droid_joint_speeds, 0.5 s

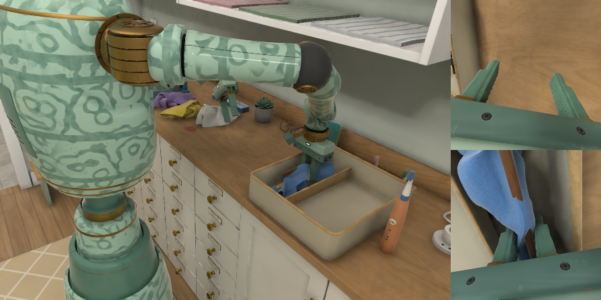R joints 94 38 -128 77 -97 62 -161, 518 -302 39, 0 1 -100, 1 100 1, 21. L joints 40 9 -28 83 102 -120 66, 472 26 111, -14 -60 -78, 18 76 -62, 70. Torso joints 389. Base. Camera -200 -851 600, 52 70 -49, 81 -58 3

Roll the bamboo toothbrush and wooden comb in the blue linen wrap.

[0.00, 0.00, 0.00, 0.00, 0.00, 0.00, 0.00, 0.84, 0.00, 0.00, 0.00, 0.00, 0.00, 0.00, 0.00, 0.36, 0.000, 0.000, 0.000, 0.000]
